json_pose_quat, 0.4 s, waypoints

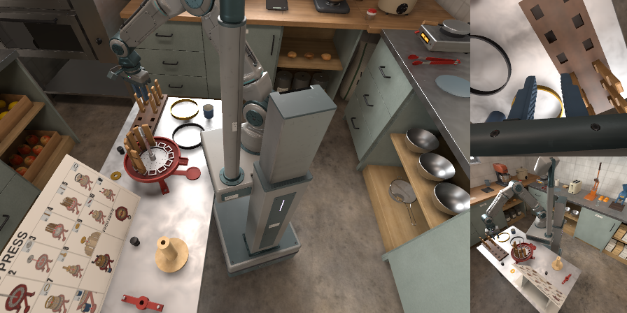R 368 416 198, 0 0 -100, 71 70 0, 28. Base. Camera -516 276 840, 58 -18 -80, -28 -96 1
{"arm": {"position": [0.368, 0.416, 0.198], "rotation": [0.001, 0.384, 0.923, -0.002], "gripper": 0.028}, "base": [0.000, 0.000, 0.000]}

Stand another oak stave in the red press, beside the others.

{"arm": {"position": [0.452, 0.402, 0.154], "rotation": [0.001, 0.201, 0.980, 0.001]}, "base": [0.000, 0.000, -0.001]}
